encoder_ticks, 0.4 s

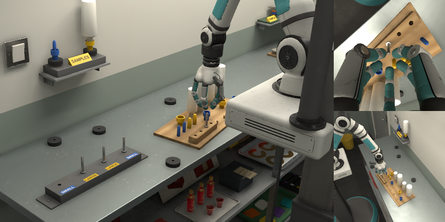R joints 15 25 131 1 24 -16, 434 -100 133, 0 1 -100, 100 0 0, 28, tips 0 -22 146, 21 -7 146, 13 18 147, -13 18 147, -21 -7 147. Torso joints 820. Base. Camera -489 1265 865, 57 -70 -42, -76 -64 4
2221,2338,3534,2060,2321,1864,28,0,-22,146,21,-7,146,13,18,147,-13,18,147,-21,-7,147,820,0,0,2048

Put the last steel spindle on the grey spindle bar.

2225,2359,3531,2050,2301,1869,28,0,-22,146,21,-7,146,13,17,147,-12,18,147,-21,-6,146,820,0,0,2048
